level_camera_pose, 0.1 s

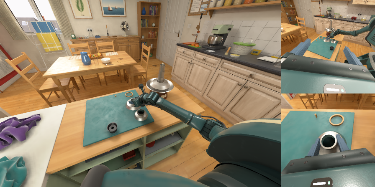R -52 460 507, -57 58 58, 71 -2 71, 51. L -459 155 89, 69 17 70, 68 17 -71, 110. Base. Head -22 38. Camera 513, 0 62 79, 100 0 0
R487615377443558558571498571051 L385539272569517570568517429110 B500500500 E500500

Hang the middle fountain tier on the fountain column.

R487612377443558558571498571041
